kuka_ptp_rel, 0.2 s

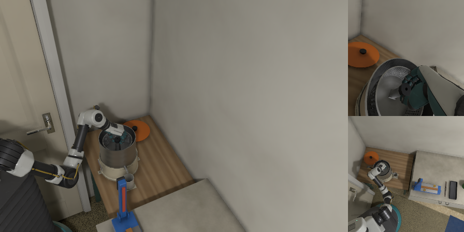R joints 23 17 104 -13 -104 47, 480 -400 234, 0 0 -100, 56 -83 0, 26, tips 11 26 124, 22 66 126, 4 68 125, -13 60 122, -28 62 109. Torso joints 397. Base. Camera -490 -912 1390, 73 16 -67, 28 -96 8

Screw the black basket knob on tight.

PTP_REL {A1 0.07, A2 -0.04, A3 0.03, A4 -0.06, A5 -0.09, A6 -0.06}
GRIP(12.8)
SET_thumb({thumb_x -13.6, thumb_y -27.6, thumb_z 10.1})
SET_index({index_x 1.6, index_y 16.3, index_z 5.1})
SET_middle({middle_x -0.3, middle_y 8.3, middle_z 2.5})
SET_ring({ring_x 0.0, ring_y 1.0, ring_z 0.0})
SET_little({little_x 0.0, little_y 1.0, little_z 0.0})
